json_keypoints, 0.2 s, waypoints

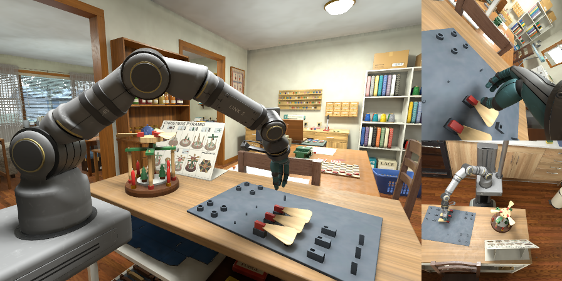R 505 -366 953, 0 1 -100, 99 -16 0, 22, tips 12 22 104, 20 57 105, 6 56 105. Base. Camera -138 -523 1190, 84 53 -16, 53 -85 0
{"arm": {"points": [504.6, -366.9, 1073.1, 483.8, -362.7, 953.2, 525.4, -369.4, 953.1], "thumb": [12.4, 21.8, 104.3], "index": [20.0, 56.6, 105.4], "middle": [6.0, 56.4, 104.8]}, "base": [0.0, 0.0, 0.000]}

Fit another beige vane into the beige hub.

{"arm": {"points": [504.0, -371.9, 1040.8, 483.3, -369.2, 920.7, 525.0, -375.1, 920.8], "thumb": [12.5, 21.7, 104.3], "index": [20.0, 56.7, 105.4], "middle": [5.9, 56.5, 104.8]}}
